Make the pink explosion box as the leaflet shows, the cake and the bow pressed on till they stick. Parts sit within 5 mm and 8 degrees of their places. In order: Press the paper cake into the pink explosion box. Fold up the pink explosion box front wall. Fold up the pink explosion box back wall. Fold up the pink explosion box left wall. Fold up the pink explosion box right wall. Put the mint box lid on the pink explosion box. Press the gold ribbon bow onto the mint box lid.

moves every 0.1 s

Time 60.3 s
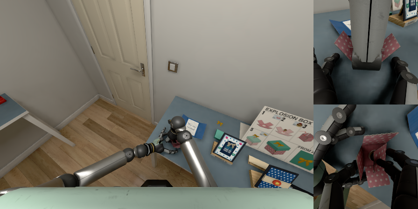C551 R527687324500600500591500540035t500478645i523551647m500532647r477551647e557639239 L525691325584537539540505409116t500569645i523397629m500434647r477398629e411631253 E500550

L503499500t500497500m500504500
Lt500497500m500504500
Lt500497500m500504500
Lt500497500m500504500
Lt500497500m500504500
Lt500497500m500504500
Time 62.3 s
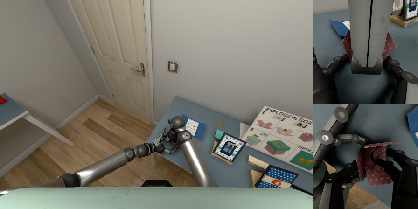C551 R528687324500600500591500540035t500478645i523551647m500532647r477551647e557639239 L526691326584537539541505409076t500551645i523397629m500457647r477398629e411631254 E500550

L500500499t500496500m500505500
Lt500496500m500500499
L500500499i500501501m500506500
L500501499t500490500i500504504m500516498r500505504
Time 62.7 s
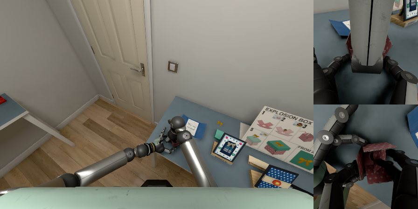C551 R528687324500600500591500540035t500478645i523551647m500532647r477551647e557639239 L526691326584537539541505409069t500548645i523398629m500461647r477398629e411631253 E500550

Lt500484498i500506505m500526495r500506505
Lt500483498i500506505r500506505
L501499499t500479497i500506505m500526494r500506505
Li500506505m500526493r500507505
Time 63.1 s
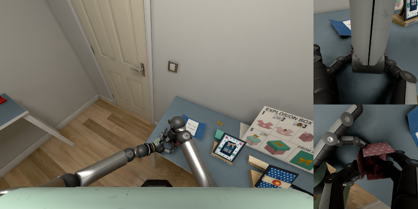C551 R528687324500600500591500540035t500478645i523551647m500532647r477551647e557639239 L526691326584537540541505409059t500543645i523404635m500466646r477405636e412631254 E500550

Lt500480497i500507505m500527493r500507505
Lr500507504
Lr500507504
Lt500490499i500499500m500514498r500502501
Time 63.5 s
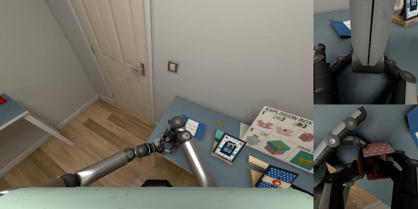C551 R528687324500600500592500540035t500478645i523551647m500531647r477552647e557639239 L526691326584537540541505409059t500543645i523411640m500465646r477413640e412631254 E500550

Lt500501500i500497498m500501500r500498499
Li500498499m500499500r500496498
Lt500501500r500498499
Lt500501500m500501500r500498499
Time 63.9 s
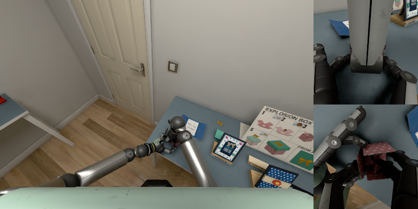C551 R528687324500600500591500540035t500478645i523551647m500532647r477552647e557639239 L526691326584537540541505409064t500544645i523409638m500462646r477409639e412631254 E500550

Lm500501500
Lt500505500i500499499m500496500r500499499
Lt500509500i500494496m500489500r500494495
Lt500509500i500493494m500487500r500492493
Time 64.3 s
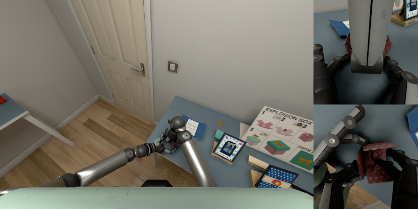C551 R528687324500600500591500540035t500478645i523551647m500532647r477552647e557639239 L526691326584537539541505409077t500550645i523406636m500456647r477406636e412631254 E500550

Lt500505500i500492493m500493500r500491493
Lt500501500i500494495m500499500r500494495
Li500495496m500501500r500496497
hold
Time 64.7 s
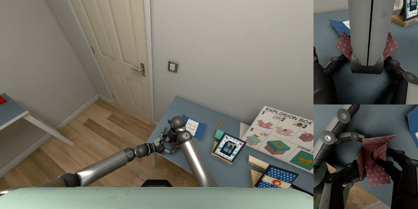C551 R528687324500600500591500540035t500478645i523551647m500532647r477552647e557639239 L526691326584537539541505409083t500553645i523398630m500451647r477398630e412631254 E500550

Lt500497500
Lt500495500i500501501m500505500r500501501
Lt500491500i500504503m500511500r500505504
Lt500489500i500506505m500515499r500506505
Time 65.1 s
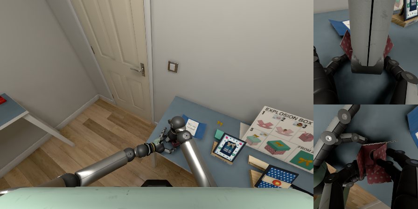C551 R528687324500600500591500540035t500478645i523551647m500531647r477552647e557639239 L526691326584537539541505409072t500548645i523400631m500457647r477400632e412631254 E500550

Lt500493500i500506505m500509500r500506505
Lt500494500i500506505r500506505
L499499499i500506505r500506505
Lt500495500i500505504
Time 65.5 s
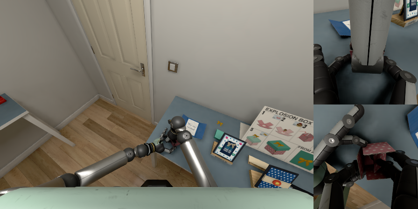C551 R527687324500600500591500540035t500478645i523551647m500531647r477551647e557639239 L526691326584537539540505409063t500543645i523407637m500462647r477407637e412631254 E500550

Li500501500r500500499
Lt500497500i500496497m500501500r500496497
Lt500498500i500494495r500494496
Rt500507500m500494500 Li500493494m500501500r500493495
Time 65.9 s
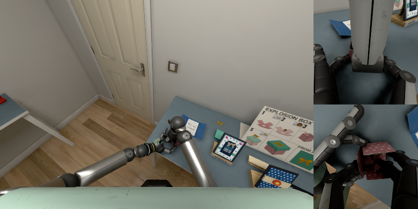C551 R528687324500600500591500541035t500478645i523551647m500531647r477551647e557639239 L526691326584537539540505409063t500542645i523406636m500461647r477405636e411631254 E500550

Rt500509499 Lt500499500i500494495m500501500r500495496
Rt500509499 Lr500496496
Rt500509499m500494500 Li500494495
Rt500509498m500494500 Lm500500499r500498498
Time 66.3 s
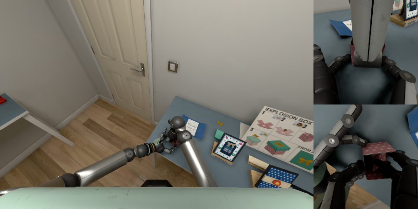C551 R528687324500600500591500540020t500488644i523551647m500526647r477551647e557639239 L526691326584537539540505409064t500542645i523403634m500461647r477403634e411631254 E500550

Rt500510498
Rt500510498m500494500
Rt500510498m500493499 Li500497497m500501500
Rt500511497 Lr500496496
Rt500513494
Rt500515492m500491498
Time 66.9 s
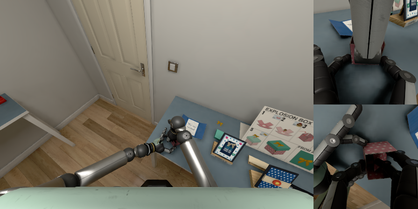C550 R527687324500600500591500540018t500492645i523551647m500528648r477551647e558639239 L526691326584537539541505409064t500542645i523402634m500460646r477403634e412631254 E500550

hold
hold
Rt500502498
Rt500502498 L501500499r500495496
